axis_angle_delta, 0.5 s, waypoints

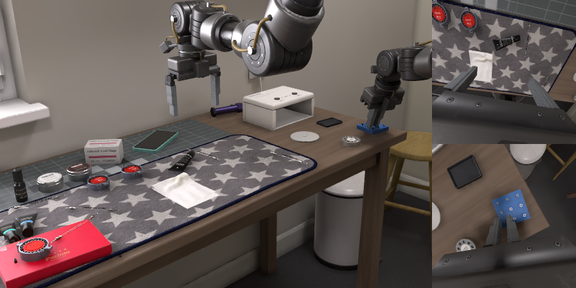R 491 -340 32, 33 -9 -94, -27 -96 0, 13. L 594 218 183, 0 0 -100, 0 -100 0, 110. Camera -391 874 546, 75 -55 -37, -60 -80 -4

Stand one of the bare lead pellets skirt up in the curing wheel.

right position: 0.1 0.0 -0.4; rotation: 0.08 -0.98 0.18 0.1
left position: 0.0 0.0 0.0
